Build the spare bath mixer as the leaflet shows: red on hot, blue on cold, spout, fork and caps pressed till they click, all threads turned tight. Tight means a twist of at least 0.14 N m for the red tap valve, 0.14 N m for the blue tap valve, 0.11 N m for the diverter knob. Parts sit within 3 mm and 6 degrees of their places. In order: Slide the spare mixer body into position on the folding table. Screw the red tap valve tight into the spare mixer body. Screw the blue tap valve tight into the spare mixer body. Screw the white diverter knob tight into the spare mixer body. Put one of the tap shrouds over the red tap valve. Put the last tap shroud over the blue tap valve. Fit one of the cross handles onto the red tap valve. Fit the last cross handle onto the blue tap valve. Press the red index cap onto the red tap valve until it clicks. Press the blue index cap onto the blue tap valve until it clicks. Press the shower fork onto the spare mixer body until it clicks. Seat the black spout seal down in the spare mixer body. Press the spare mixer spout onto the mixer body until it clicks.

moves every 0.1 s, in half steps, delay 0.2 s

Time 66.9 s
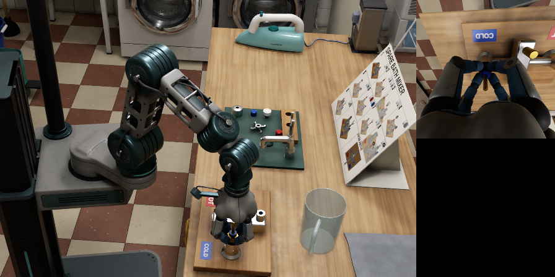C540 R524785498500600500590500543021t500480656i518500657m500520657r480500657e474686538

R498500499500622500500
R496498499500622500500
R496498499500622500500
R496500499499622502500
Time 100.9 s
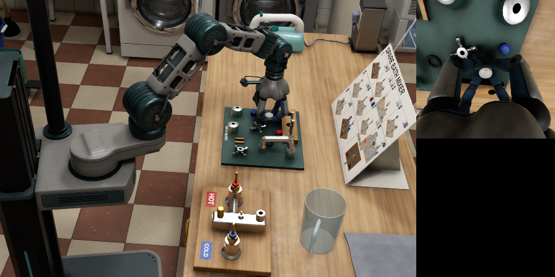C540 R562799644500600500568500574029t500477657i524500657m500524657r476500657e505704611

Rt500501500i499500500m500499500r501500500
Rt500505497i492500496m500492496r507500496
Rt500510495i486500493m500485493r514500493
Rt500513493i481500490m500481490r518500490
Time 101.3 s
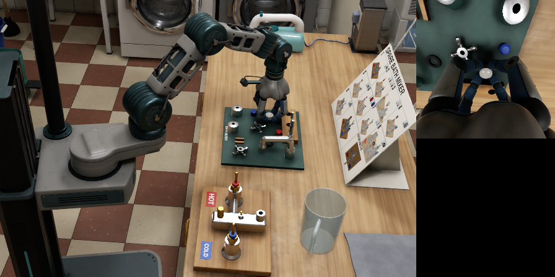C540 R562799644500600500568500574024t500479658i522500658m500522658r478500658e505704611

Rt500512494i482500491r517500492
hold
Ri483500491
hold
hold
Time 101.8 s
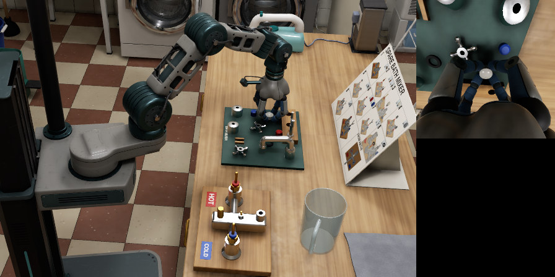C540 R562799644500600500568500574022t500480657i521500657m500521657r480500657e505704611

R499470496501500498500
R497436491502498494500
R491410474507498485500
R485402454509498476500
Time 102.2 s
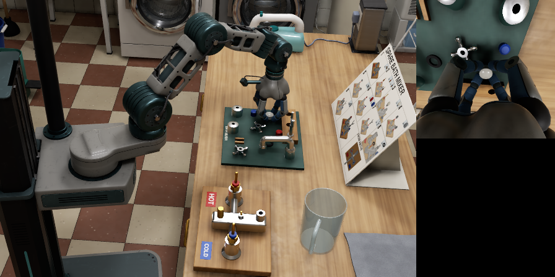C540 R563795644501600501567499574022t500480657i521500657m500521657r480500657e503701609

R480406435512498466500
R475418424514496460500
R475436411513496458500
R472450398506496458500
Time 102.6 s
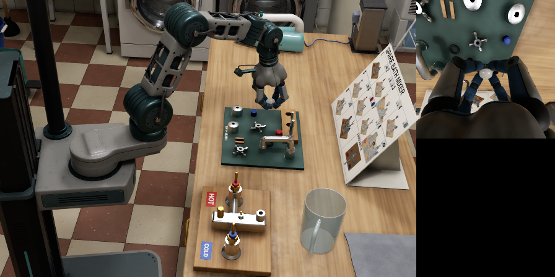C540 R560775634521597509564479574022t500480657i521500657m500521657r480500657e482687593

R472466385498494466500
R470478378491494474500
R472490372486494485500
R470498372482494497500
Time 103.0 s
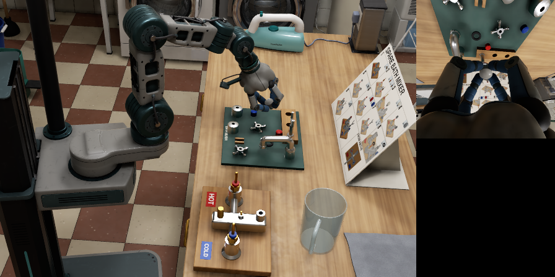C540 R555765611547587514552460576022t500480657i521500657m500521657r480500657e459685575

R469500374479494502500
R467500375478494504500
R464500376478496504500
R462500376480496504500
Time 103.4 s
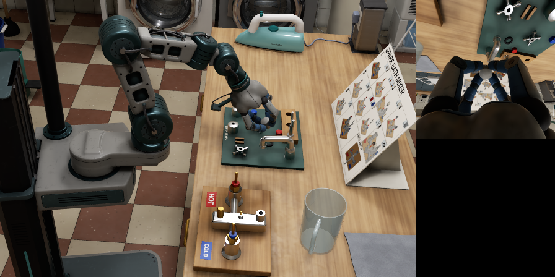C540 R550764584551586505546468583022t500480657i521500657m500521657r480500657e447688567

R462500376481496509500
R462498376483494516500
R463500380488494528500
R466500383493496538500
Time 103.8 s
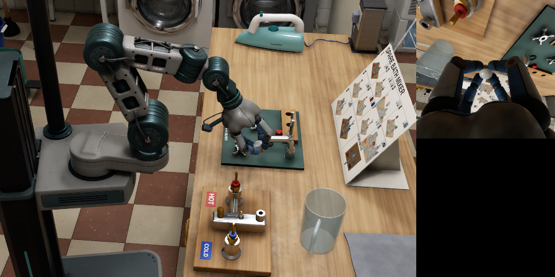C540 R542764557547588495544482588022t500480657i521500657m500521657r480500657e441689563

R470508393499496544500
R474520405505496545500
R481542419511496541500
R487558433511498533500
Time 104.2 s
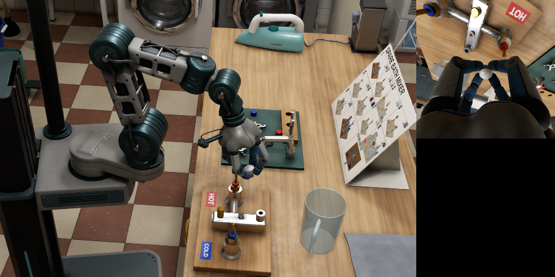C540 R534766533521597493543497590022t500480657i521500657m500521657r480500657e456685556

R490560457508498521500
R495548482503500509500
R497526495
hold
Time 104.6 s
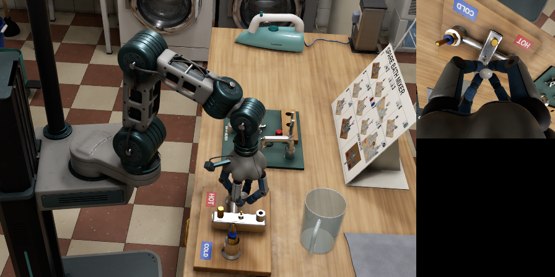C540 R531777521500600500541500591022t500480657i521500657m500521657r480500657e470685547

R500500500
hold
hold
hold
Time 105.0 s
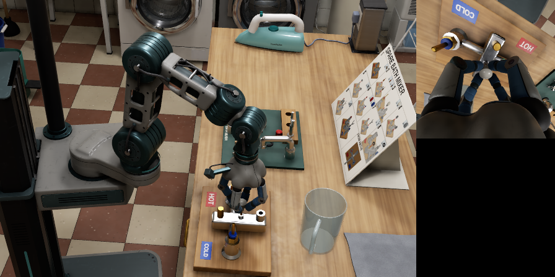C540 R531779521500600500541500591022t500480657i521500657m500521657r480500657e470685547

R500500500
R500506500
R502510501
R502510501
R502510501
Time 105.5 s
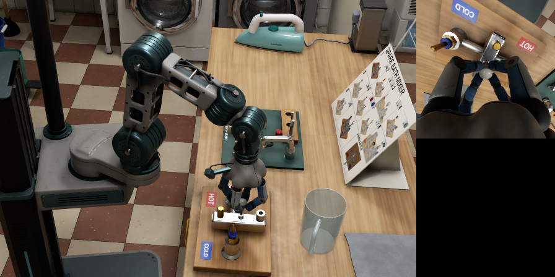C540 R531780521500600500541500591022t500480657i521500657m500521657r480500657e471685547

R500512500
R500512500
R500510500
R500508500
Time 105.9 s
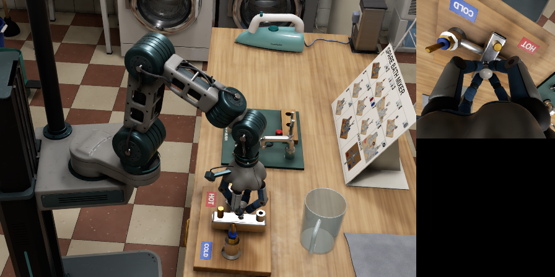C540 R531782521500600500541500591022t500480657i521500657m500521657r480500657e472685547

hold
R499502502
hold
hold
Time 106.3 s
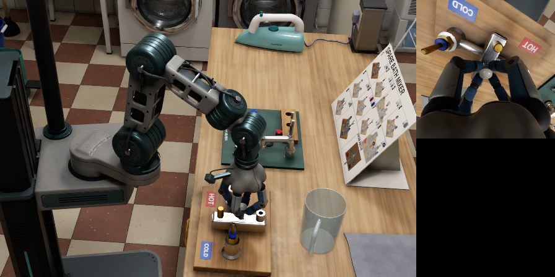C540 R532784521500600500541500591022t500480657i521500657m500521657r480500657e472685546

R500502500500548500500
R500502500500596500500
R499502502500618500500
R500504500500622500500
R500504500500622500500
